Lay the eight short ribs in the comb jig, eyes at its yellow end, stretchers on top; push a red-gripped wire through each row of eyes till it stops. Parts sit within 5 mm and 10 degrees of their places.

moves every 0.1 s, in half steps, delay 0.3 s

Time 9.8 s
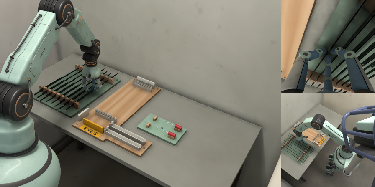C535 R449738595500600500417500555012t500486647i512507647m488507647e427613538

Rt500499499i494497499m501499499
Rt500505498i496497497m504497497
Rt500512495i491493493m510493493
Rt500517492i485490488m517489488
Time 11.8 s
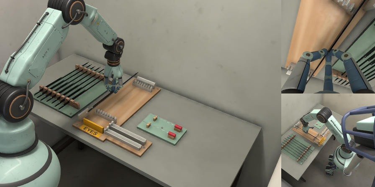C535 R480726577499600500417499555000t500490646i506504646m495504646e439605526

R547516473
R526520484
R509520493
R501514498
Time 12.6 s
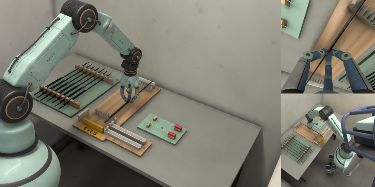C535 R497731566500600500417500555000t500490646i506504646m495504646e451610522

R500510500
R500516500
R500518500
R501518498
R501518498t500512494i487492491m513492491
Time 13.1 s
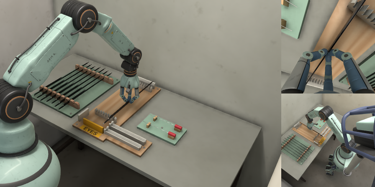C535 R497732566500600500417500556000t500490646i506504646m495504646e451611522

R500516500499500502500t500504498i495497497m505497497
R499512502t500499500i501500500m499500500
Rt500497500i503501500m498501500
R500500500t500495500i504502500m496502500
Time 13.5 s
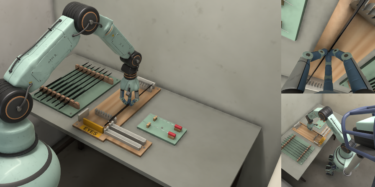C535 R497736566500600500417500556000t500490646i506504646m495504646e452613523

Rt500493499i507503500m493503500
R500498500t500495499m493503500
Rt500499500
Ri503501500
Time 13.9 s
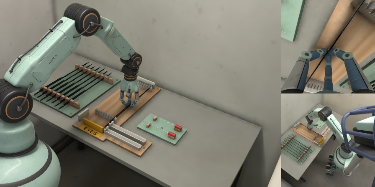C535 R497738566499600500417499556007t500486647i508506646m492506646e453614524

hold
hold
hold
hold
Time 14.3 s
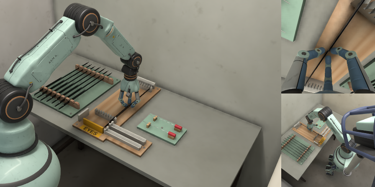C535 R497738566499600500417499556018t500482647i514508646m486509646e453614524

R500486500
R498472499501500498500
R490460505
R473456513
R449468527
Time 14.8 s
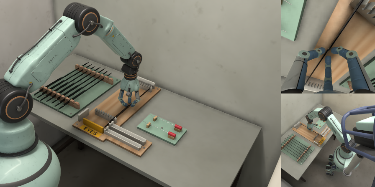C535 R497736566499600500417499556019t500483647i515509646m485509646e452613523

R424486539
R412496545
R410498549
R408498548
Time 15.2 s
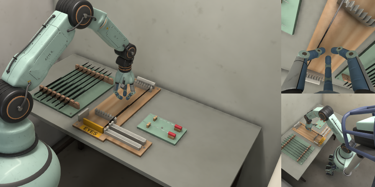C535 R489728570500600501417500556019t500483647i515509646m485509646e447607523

R408500548
R408500548
R408498548
R411498547
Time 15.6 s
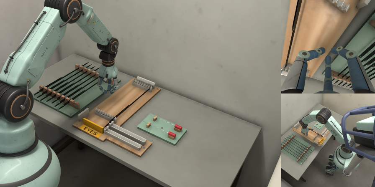C535 R469728581500600500417500556019t500483647i515509646m485509646e436605528

R419500543
R438510532
R454520523
R476534512
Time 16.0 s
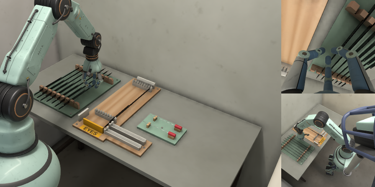C535 R449727591500600500417500556019t500483647i515509646m485509646e426605532

R492540503
R500538500
R502528501
R500516500
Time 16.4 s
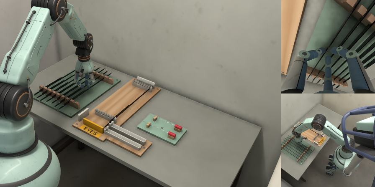C535 R441733596500600500417500556019t500483647i515509646m485509646e422608537

hold
hold
R500500500
Rt500505500i497498500m503498500
